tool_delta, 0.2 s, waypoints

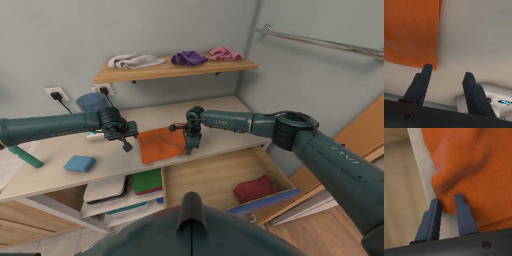R -22 506 385, -18 98 -5, -26 0 97, 21. L -290 434 402, -17 88 44, -94 -1 -34, 45. Base. Head 0 43. Camera 1406, 0 68 73, 100 0 0

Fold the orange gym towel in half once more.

R499500503500500500501 L500500500 B500500500
